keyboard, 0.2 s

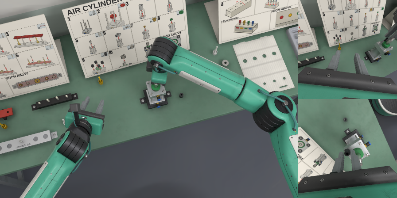R 34 1224 460, -1 100 0, -16 0 -99, 19. L -181 1182 357, 18 57 80, 97 1 -23, 38. Camera 1373, 0 95 30, 100 0 0

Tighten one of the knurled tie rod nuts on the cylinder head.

R> d1 r6 w2 q9
